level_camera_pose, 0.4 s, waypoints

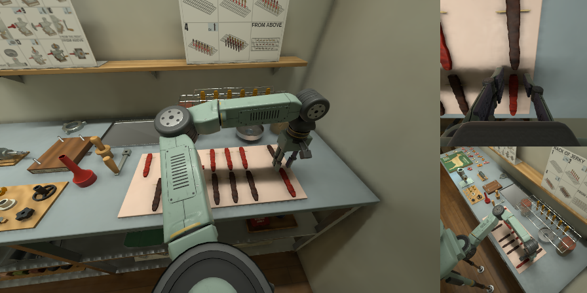R 240 433 367, 0 100 1, 100 0 9, 38. Base. Head -6 43. Camera 477, 0 68 73, 100 0 0
R560608342500600501600500509038 B500500500 E500500

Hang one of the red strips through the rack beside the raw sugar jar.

R560612342500600501600500509038
